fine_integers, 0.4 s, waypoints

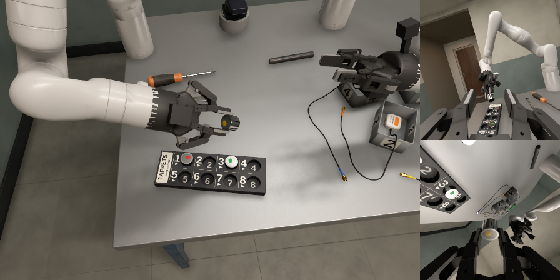R 516 -146 169, 2 87 -49, -72 35 60, 30. L 492 86 243, -6 -98 21, -97 0 -26, 52. Camera 845 -200 634, -53 5 -85, 17 99 -4
51551,-14614,16942,-9266,22221,12919,2982,49190,8556,24297,8885,-12401,14699,5187

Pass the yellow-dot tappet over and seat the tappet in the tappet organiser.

51974,-17105,13778,-13495,22486,8174,27,49192,8560,24302,8887,-12394,14700,5188
